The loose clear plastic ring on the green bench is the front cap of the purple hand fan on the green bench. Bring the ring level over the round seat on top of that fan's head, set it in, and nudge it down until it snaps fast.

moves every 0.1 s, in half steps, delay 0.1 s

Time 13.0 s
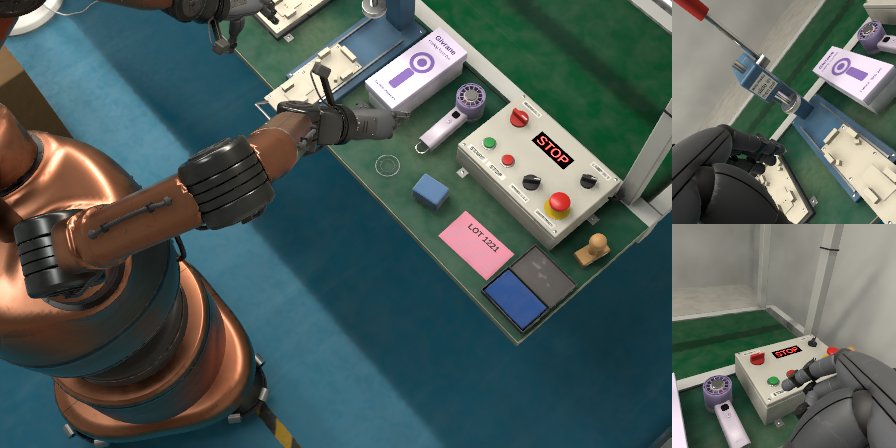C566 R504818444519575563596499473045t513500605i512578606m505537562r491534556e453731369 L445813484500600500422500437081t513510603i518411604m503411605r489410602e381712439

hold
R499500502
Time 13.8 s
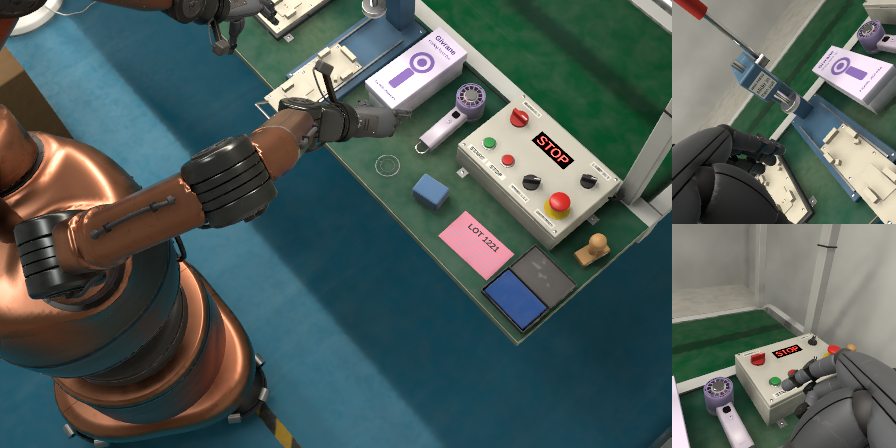C566 R505820445519575564596500471045t513500605i512578606m505537562r491534556e454734370 L445815484500600500422500437081t513510603i518411604m503411605r489410602e381714439

R500542500e502542501 L500542500e501542502
R500552500e504550501 L500552500e505546506
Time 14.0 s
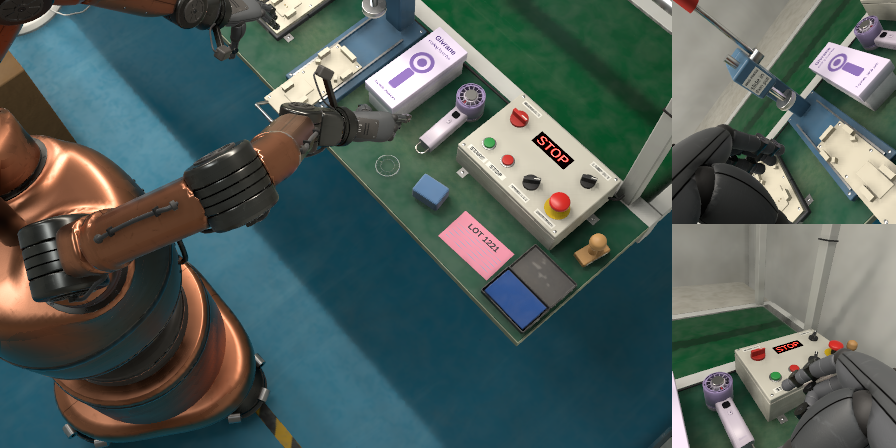C566 R505825445519575564596500471045t513500605i512578606m505537562r491534556e454739370 L445820484500600500422500437081t513510603i518411604m503411605r489410602e381718439

R501548498e502546501 L500548500e503544505
R501540498e500540500 L500542500e500542500
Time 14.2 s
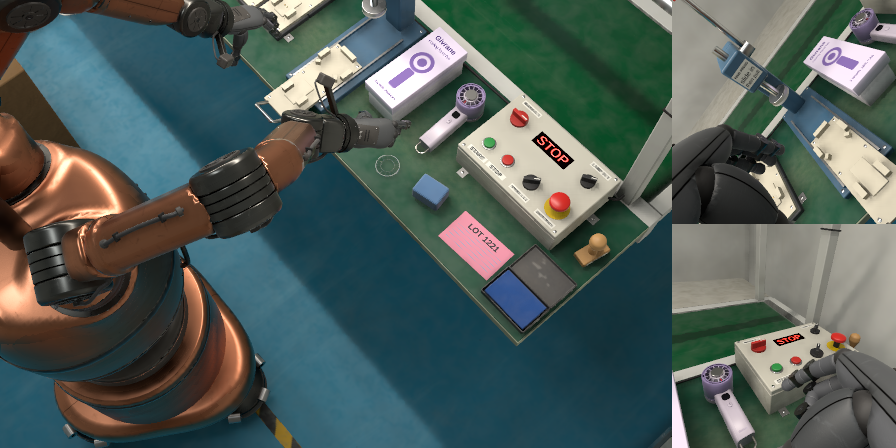C566 R505830445519575564596500471045t513500605i512578606m505537562r491534556e454742370 L445824484500600500422500437081t513510603i518411604m503411605r489410602e381721440

R498540499e500542500 L498540499e500542500
R498542499e500544500 L498542499e500542500
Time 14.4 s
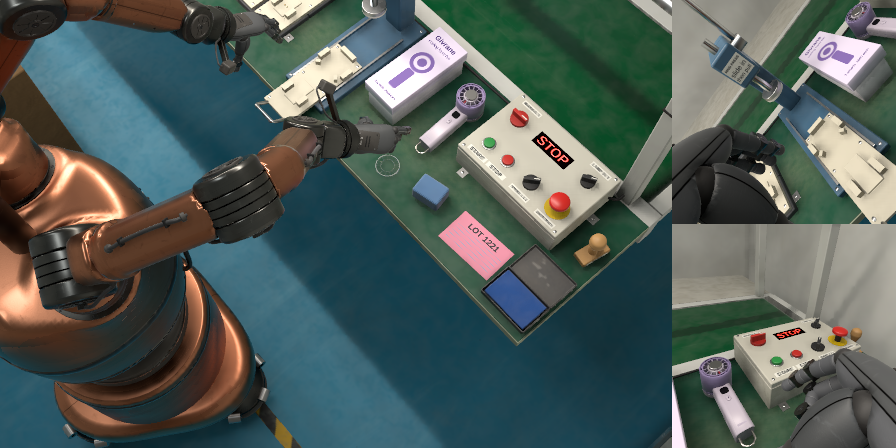C566 R505834445520574564596500471045t513500605i512578606m505537562r491534556e454746370 L445829484500600500422500437081t513510603i518411604m503411605r489410602e381726440

R500542500e500542500 L500542500e500542500
R500540500e500540500 L499540502e500542500
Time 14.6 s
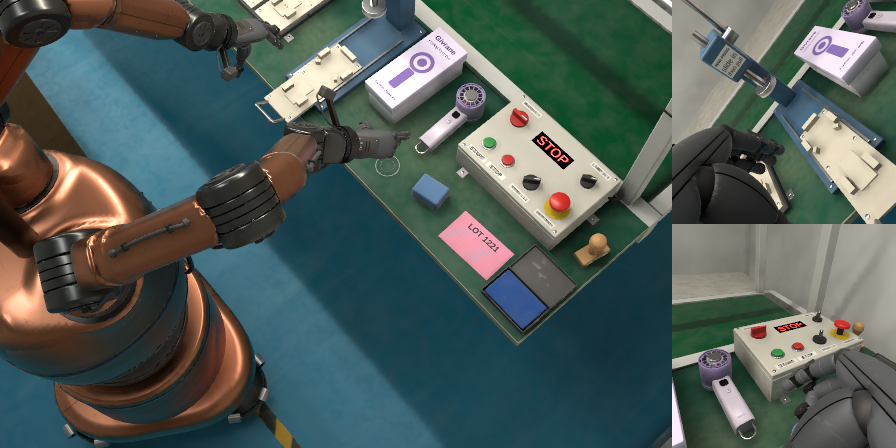C566 R505839445519574564596500471045t513500605i512578606m505537562r491534556e455751370 L445834484500600500422500437081t513510603i518411604m503411605r489410602e381730440

R500540500e500542500 L500540500e500542500
R498542499e500542500 L500540500e500542500
